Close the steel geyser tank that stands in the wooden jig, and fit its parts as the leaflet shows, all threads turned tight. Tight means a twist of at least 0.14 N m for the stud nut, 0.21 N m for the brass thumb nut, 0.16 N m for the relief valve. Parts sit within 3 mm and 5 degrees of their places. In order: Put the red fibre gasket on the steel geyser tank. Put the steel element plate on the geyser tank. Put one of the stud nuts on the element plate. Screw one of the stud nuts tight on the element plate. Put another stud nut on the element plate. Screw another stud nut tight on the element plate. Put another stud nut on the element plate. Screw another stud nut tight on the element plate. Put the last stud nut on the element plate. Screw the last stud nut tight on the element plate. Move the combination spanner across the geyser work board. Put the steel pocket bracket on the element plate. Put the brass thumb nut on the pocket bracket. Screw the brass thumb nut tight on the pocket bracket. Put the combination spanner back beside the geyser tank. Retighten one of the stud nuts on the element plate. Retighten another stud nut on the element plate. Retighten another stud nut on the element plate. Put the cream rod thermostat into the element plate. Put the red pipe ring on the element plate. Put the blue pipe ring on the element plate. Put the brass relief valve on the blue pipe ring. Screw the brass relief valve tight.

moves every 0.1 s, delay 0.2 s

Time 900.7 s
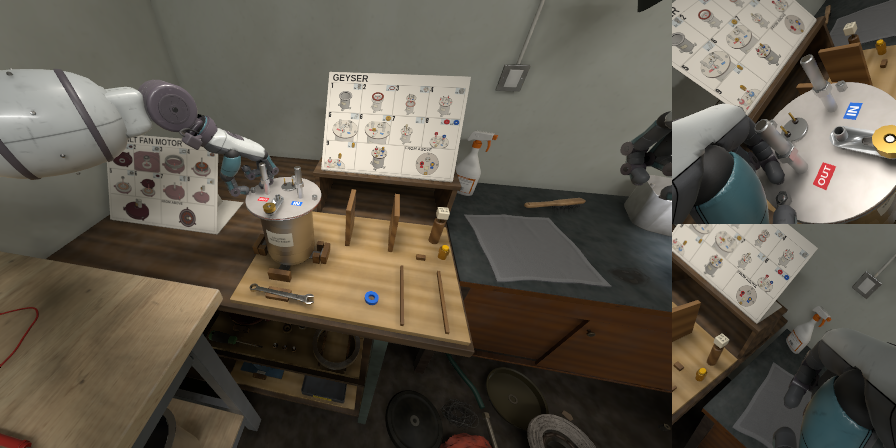C540 R620552330501600500498500600011t524536633i526580635m509554592e670531206 L448589389500600500424500435013t524466634i526420636m509445590e350532291 E511540

hold
Ri499501501
Rt501495507i498508510
Rt500481517i496526518
Rt502461519i497535516
Rt499460510i499535505
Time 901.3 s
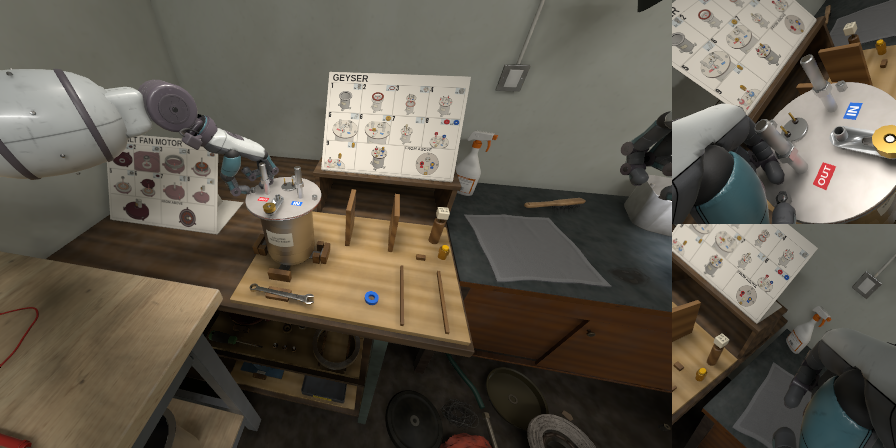C540 R620552330501600500498500600018t524532638i524587643m509554592e670531206 L448589389500600500424500435011t524464634i526420636m509446593e350532291 E511540

Rt498472501i500519500
Rt497488498i500510498
Rt498496499
hold
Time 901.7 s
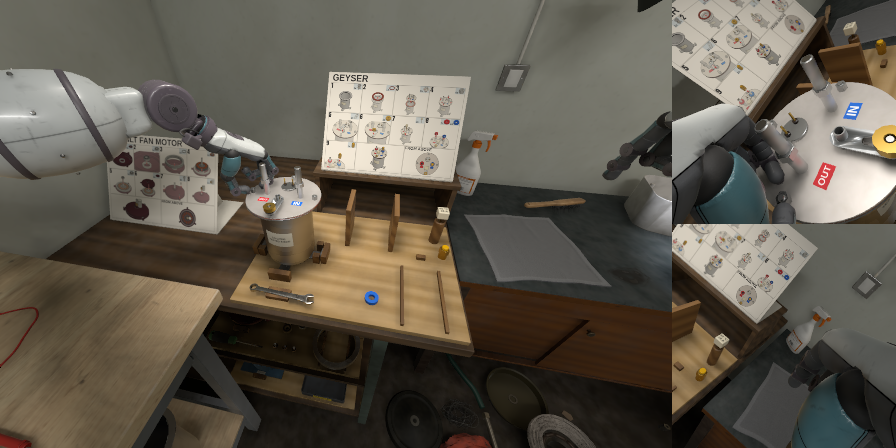C540 R620552330501600500498500600082t523488653i522627654m509554592e670531206 L448589389500600500424500435011t524464634i526420636m509446593e350532291 E511540

Ri500501500
R498502503t500503501i500491502 L500496500
R493508512500501500500t500507501i500487502 L499485499
R487516522500502500500t500510501i500486501 L493476497500499500500
R481522530500503500500t499510500i499489500 L480472494500495500500
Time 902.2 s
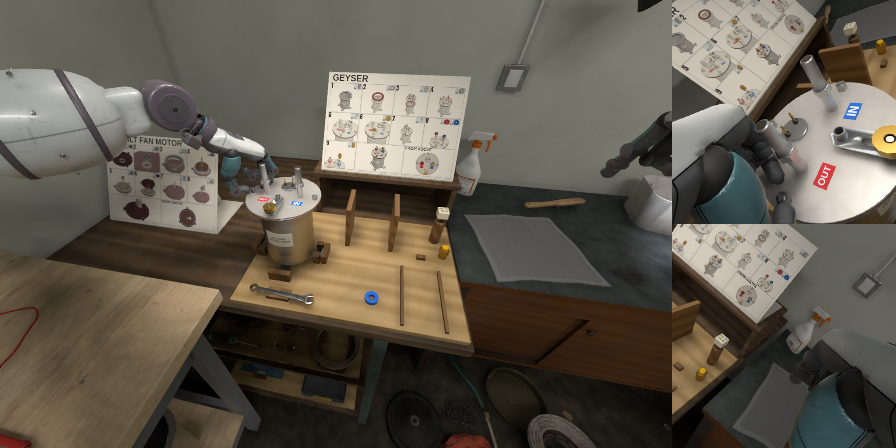C540 R619552331501600500498500600083t522487652i522627654m509554592e670531207 L448589389500600500424500435011t524464634i526420636m509446593e350531291 E511540

R478525535500504500500t499510500i499490500 L468472489499491500500
R476527538500504500500t500510500i500490500 L462471486499489500500
R475527539501504500500t500510500i500490500e491499542 L460470485500489500500
R476528539501504500500t500511500i500490500e491498542 L460472485500489500500
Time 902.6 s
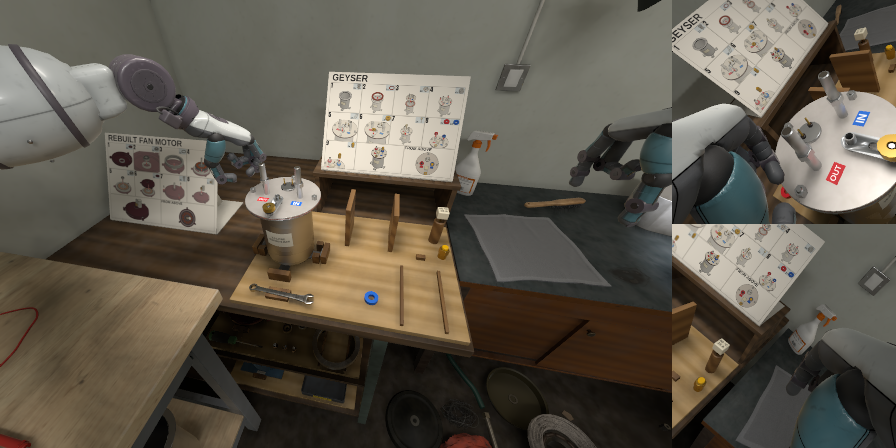C540 R611562344500600499503501600059t521502653i521607655m509554592e668531223 L438576386500600500430500429011t524464634i526420636m509446593e343530282 E511540

R476528539501504500500t500511500i500489500 L460471486500488500500
R476528540501504500500t500511500i501489500 L460472486499488500500
R476527540501504499500t500510500i501495500 L461472486499489500500
R476529539501504499500t500510500i501496500 L461474486499488500500
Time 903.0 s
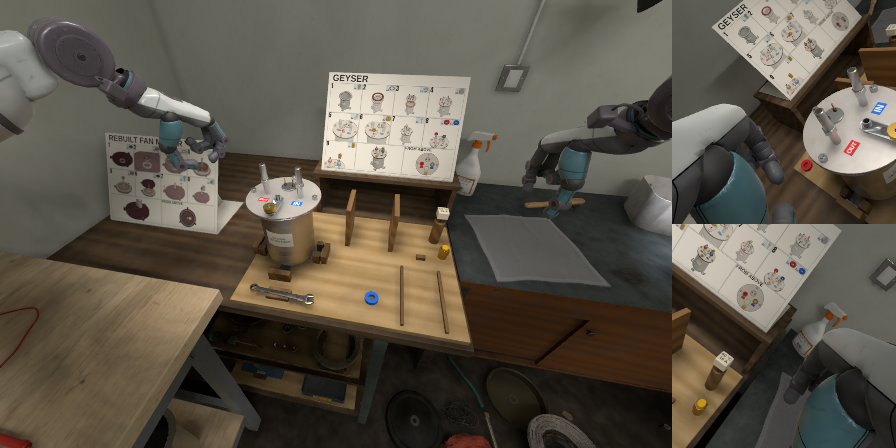C540 R601574361500600499508501600038t521515653i521594655m509554592e663531242 L421564380500600501443501418011t524464634i526420636m509446593e337532269 E511540

R476528538501504500500t500500499i500496500e482505540 L464477487500488501500
R478528537501504500500t500506499i501488498m500500498e481504538 L470482489500490501500
R480527534501504500500t500501500i499500500m500500501 L476489491499493501500
R483527529501503500500t500503500i500503500m500500501 L481498493499496500500
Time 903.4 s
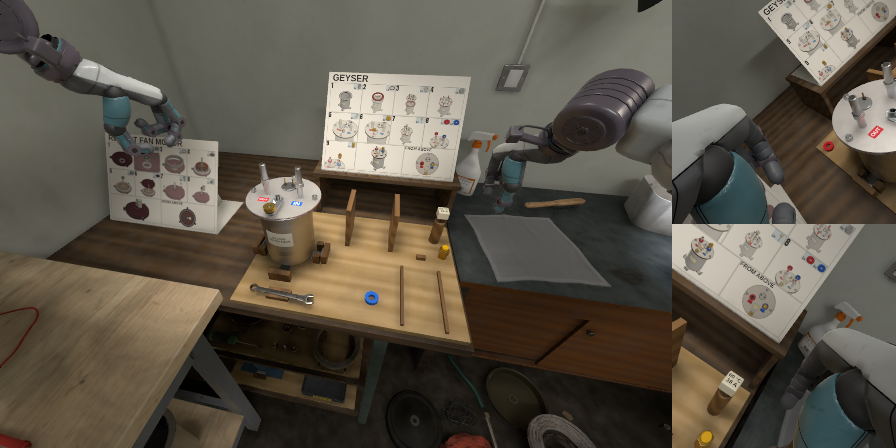C540 R592585375500600499513501599027t521524653i522589655m509554592e657533256 L407554374500600500456500410011t524464634i526420636m509446593e334533261 E511540

R487523523501502500500t500502501 L486502496
R491521515i500502500 L493502497
R495516509t500501500
R499508504
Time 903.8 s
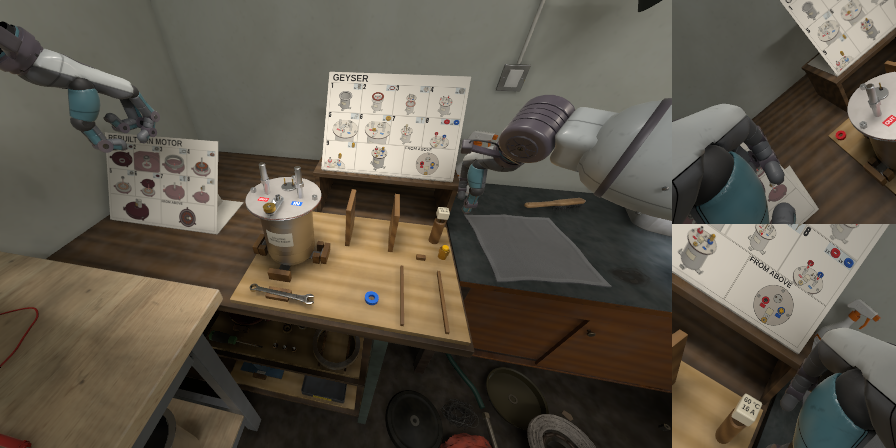C540 R584597388500600499518501598023t521527653i523588654m509554593e649538270 L398552371501600500463500407011t524464634i526420636m509446593e332535255 E511540

hold
hold
hold
R493501506
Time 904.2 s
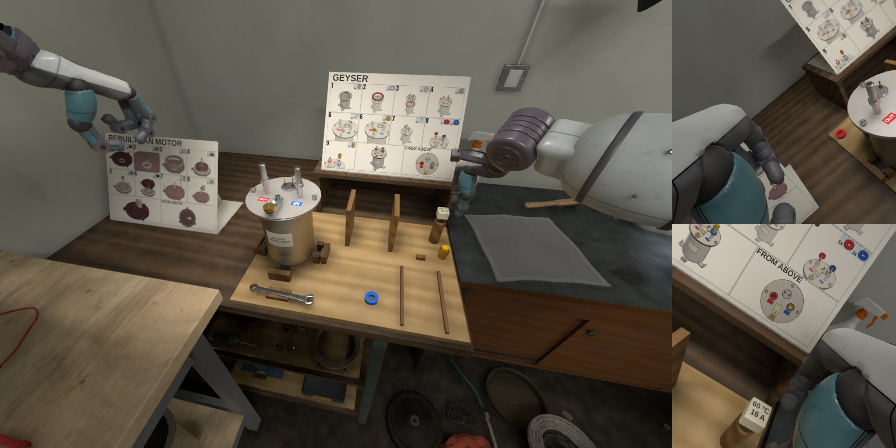C540 R583600390500600500518500598023t522528653i523588655m509554593e648539271 L398552371500600500463500407011t524464634i526420636m509446593e332535256 E511540

R487504512
R487511513e489501515 L500501501
R491516510
R496519504
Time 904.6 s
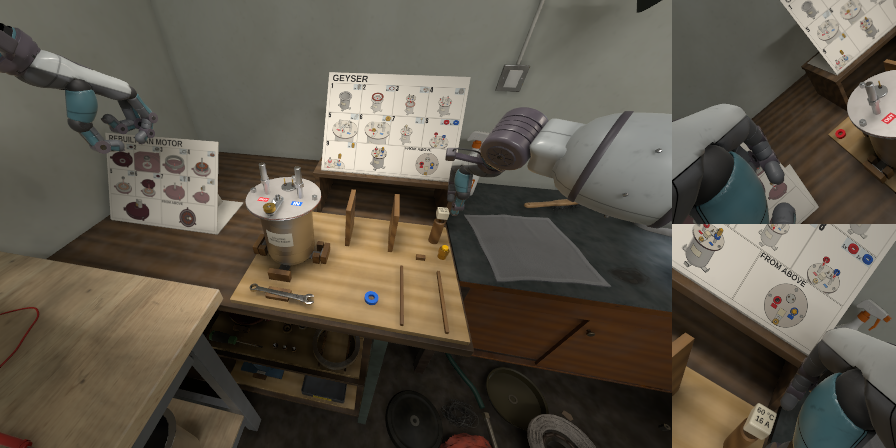C540 R580600392500600500518500598023t522528653i523588655m509554593e646540274 L398552371500600500463500407011t524464634i526420636m509446593e332535256 E511540

R499518501
R501512499
hold
hold
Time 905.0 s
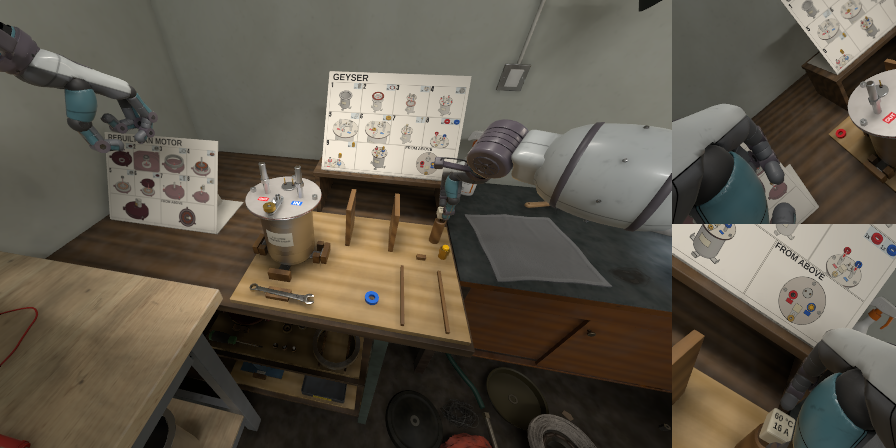C540 R578608394500600500518500598023t522528653i523588655m509554593e644542277 L398552371500600500462500407011t524464634i526420636m509446593e332535256 E511540

hold
Rt500501500i500499500
Rt500505500i500496500
hold
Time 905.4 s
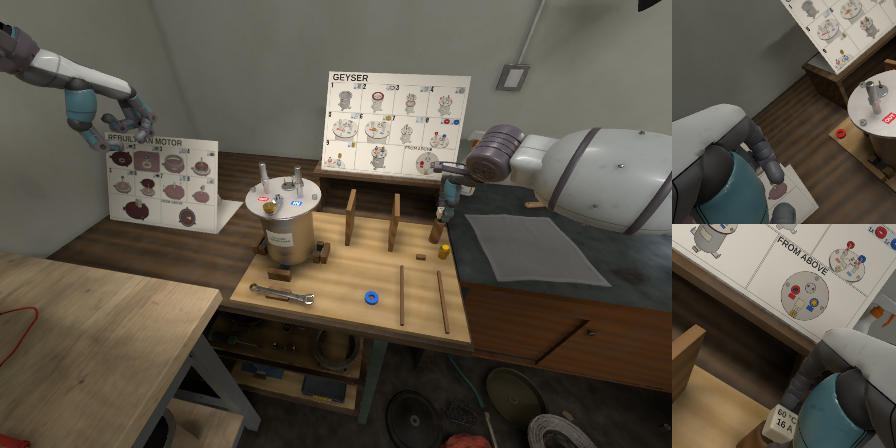C540 R578608394500600500518500598023t522528653i523588655m509554593e644542276 L398552371500600500462500407011t524464634i526420636m509446593e332535256 E511540

Rt500504500i500496500
Rt500504500i501496500
Ri501496500
Rt500503500i500499500
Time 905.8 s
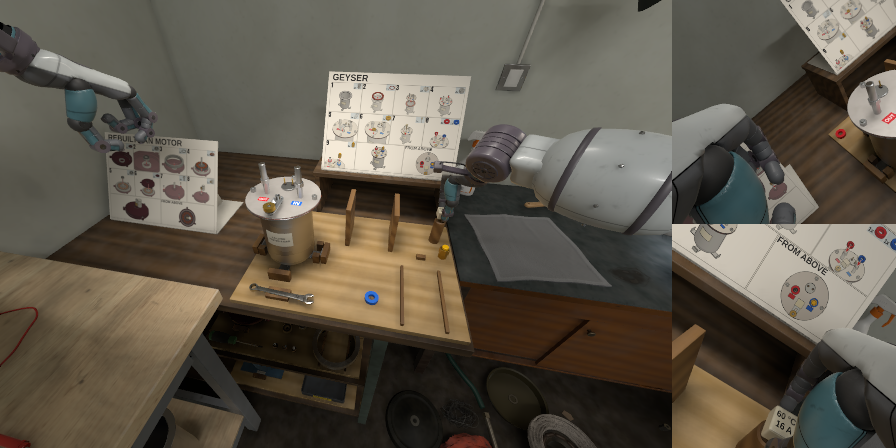C540 R578608394500600500518500598015t522533653i523583655m509554593e644542276 L398552371500600500463500407011t524464634i526420636m509446593e332535256 E511540

Rt499500500
Rt500504499i500495499m500500499
Rt500508498i501490498m500499496
Rt501510497i502488497
Rm500500496
R500500500t501511497i502489497m500500496
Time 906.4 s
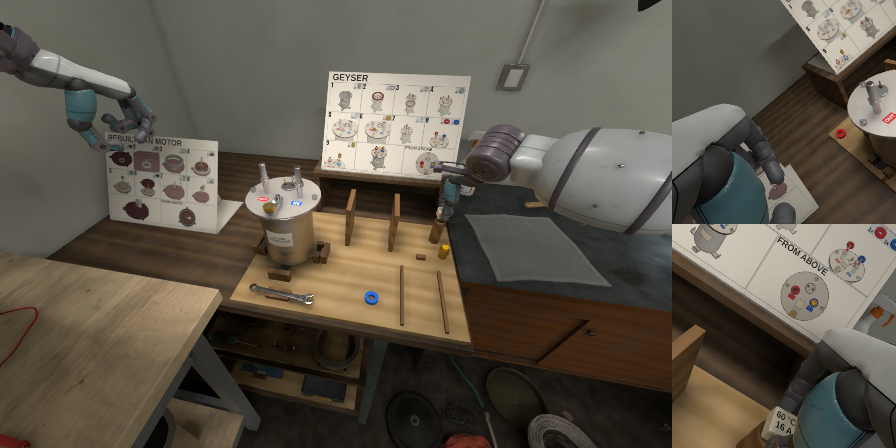C540 R578608394500600500518500598012t522535653i523582655m509554591e644542276 L398552371500600500463500407011t524464634i526420636m509446593e332535256 E511540

Rt501511498m500500496
Rm500500496
R500498500
R500488500m500500496
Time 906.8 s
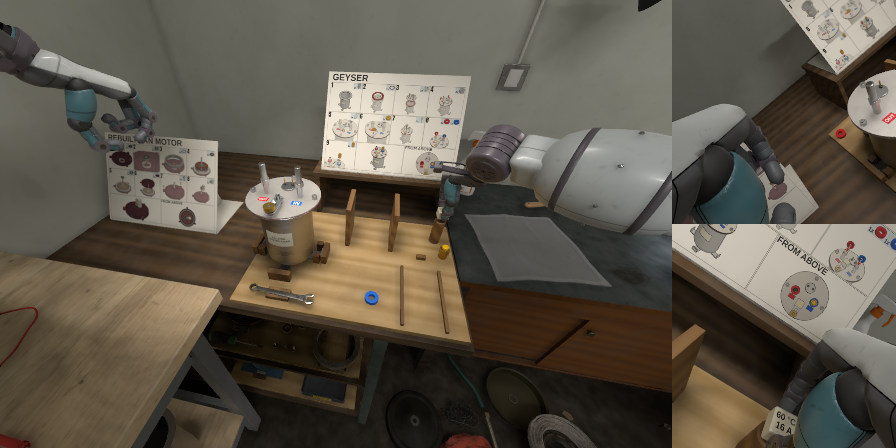C540 R578608394500600500518500598011t522536653i524581654m509554586e644542276 L398552371500600500463500407011t524464634i526420636m509446593e332535256 E511540

R500474500e500487500
R499460500e501480498
R498452499m500501498e500478499
R492450496e498477501
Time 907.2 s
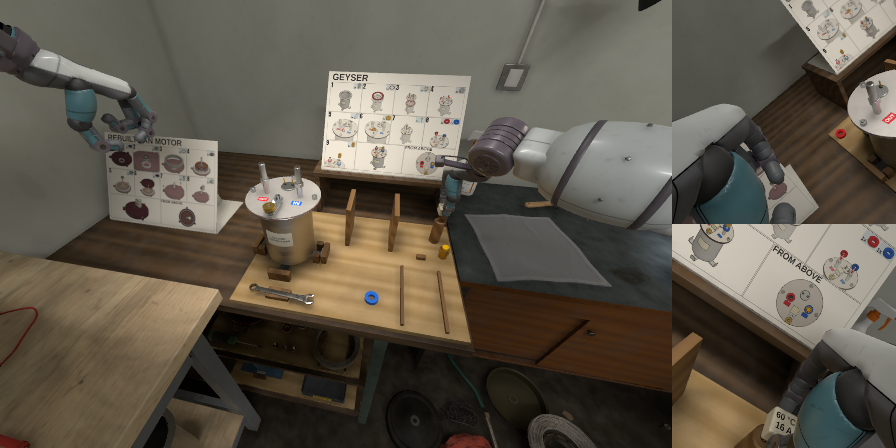C540 R578601394500600500518500598011t521536653i524581654m509554581e644538276 L398552371500600500462500407011t524464634i526420636m509446593e332535256 E511540

R483455492
R469465486m500501499
R457478481
R452483479e487486513
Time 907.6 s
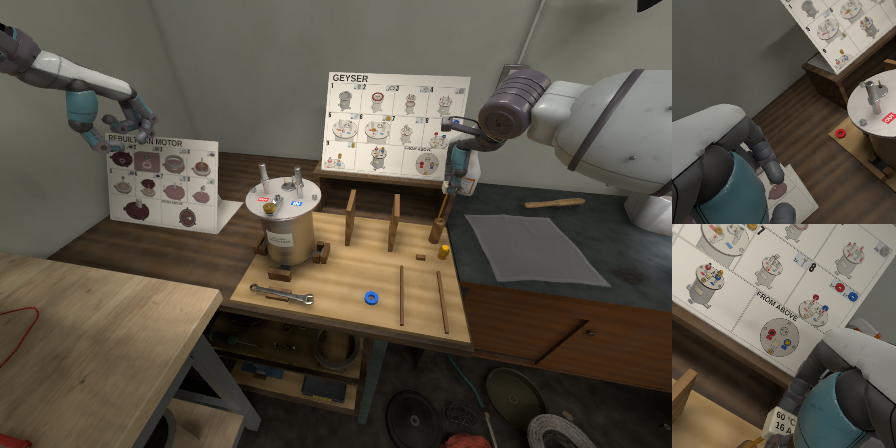C540 R575584393500600501518499598012t521536653i524581654m509555579e643531277 L398552371500600500463500407011t524464634i526420636m509446593e332535256 E511540

R451484478
R451484478
R451486478e480488519
R451483481500501500500e477485520
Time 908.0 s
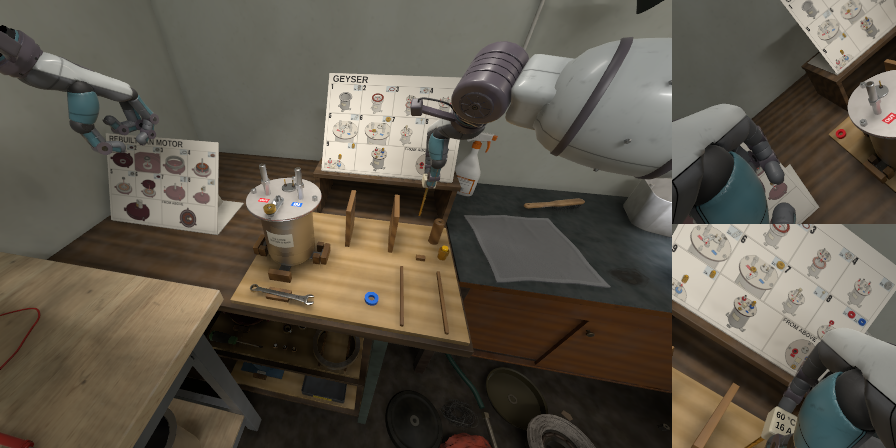C540 R553575383500600501518499598012t521536653i524581654m509556579e637526283 L398553371500600500463500407011t524464634i526420636m509446593e332535256 E511540

R450483482e474484521
R449481485e470485523
R449483487499500500500e467486524
R448483490e463483524
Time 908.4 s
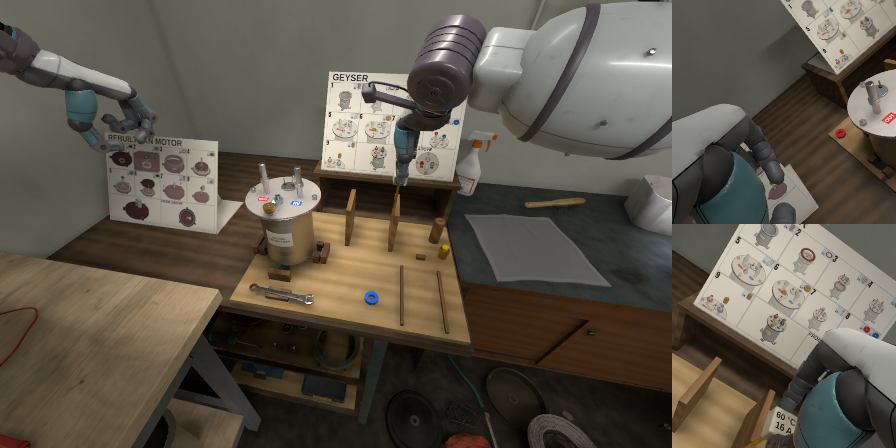C540 R532567375500600501519499598012t521536653i524581654m509556579e626519292 L398552371500600500462500407011t524464634i526420636m509446593e332535256 E511540

R448481493
R448482496
R447481499e456486522
R448481502e454485520
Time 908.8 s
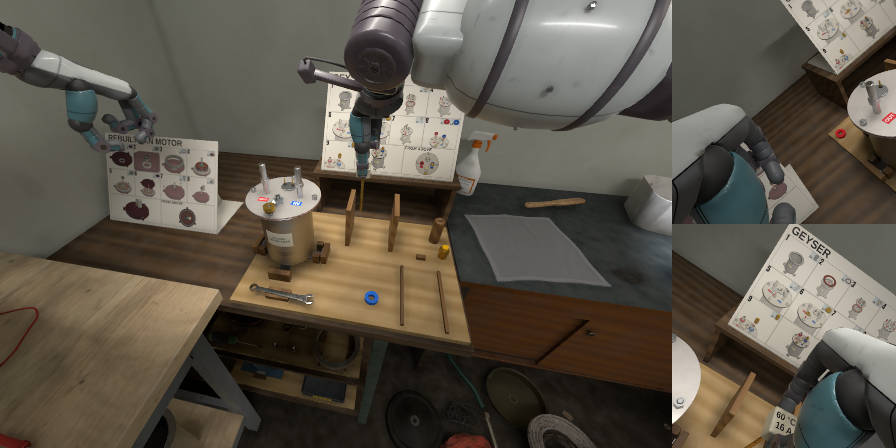C540 R511560371500600500519500598012t521536653i524581654m509556579e610512302 L398552371500600500463500407011t524464634i526420636m509446593e332535256 E511540

R448481505e454484517 L500500500
R450482506e452487516
R452484507e454488513
R457488506t502511497e457491511
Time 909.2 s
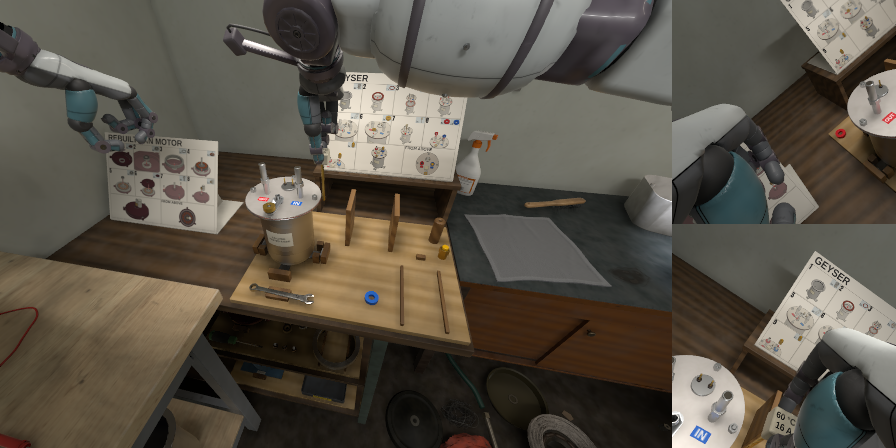C540 R491553372500600500519500598012t521536653i524581654m509556579e595507308 L398552371500600500463500407011t524464634i526420636m509446593e332535256 E511540

R463492505e463493508
R472499504
R480505503
R490504502
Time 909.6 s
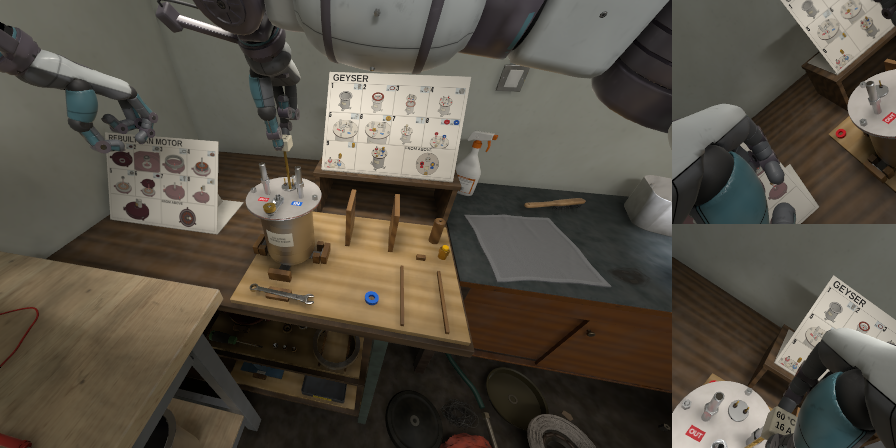C540 R471547374501600500519500598012t522536653i524581654m509556579e575503313 L398552371500600500463500407011t524464634i526420636m509446593e332535256 E511540

R497502501
hold
hold
R501500499500501500500
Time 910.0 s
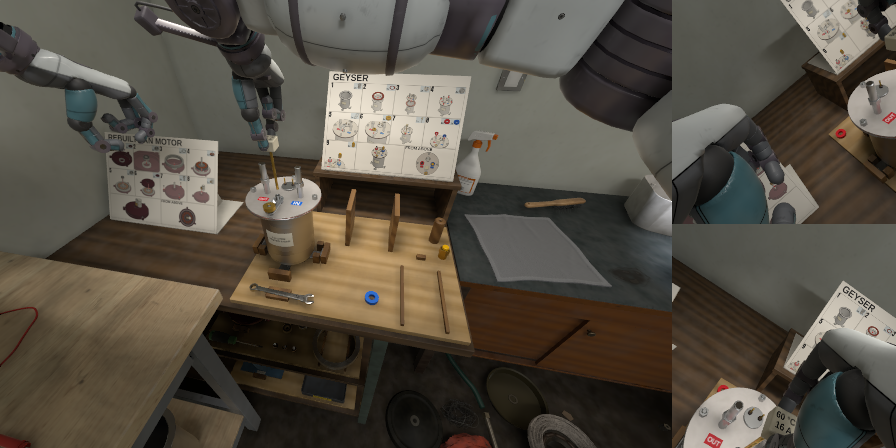C540 R467549375500600500519500598012t522536653i524581654m509556579e572504314 L398552371500600500462500407011t524464634i526420636m509446593e332535256 E511540

R500502500500502500500
R500503500500503500500
R500504500500503500500
R501503499500503500500
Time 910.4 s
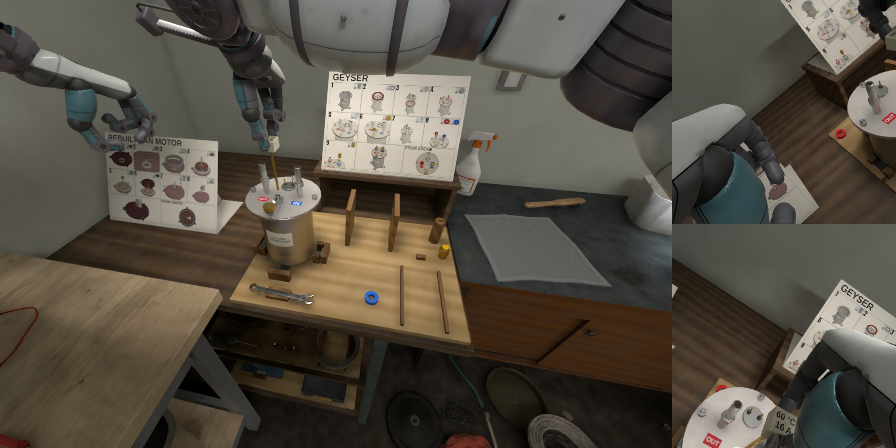C540 R467549375500600500521500598012t522536653i524581654m509556579e571504314 L398552371500600500463500407011t524464634i526420636m509446593e332535256 E511540

R501503499500503500500
R500504500500503500500
R500505500499502500500
R500505500
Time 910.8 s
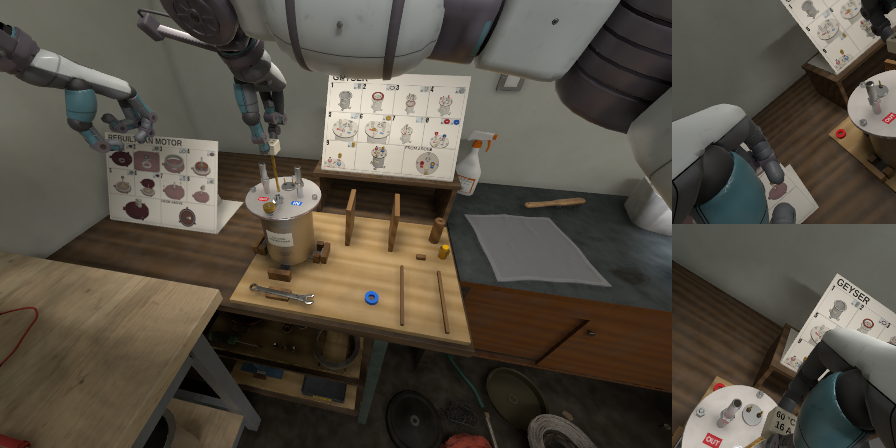C540 R467550375500600500526500597012t522536653i524581654m509556579e571505314 L398552371500600500463500407011t524464634i526420636m509446593e332535256 E511540

R500504500
R500505500
R500500500
hold
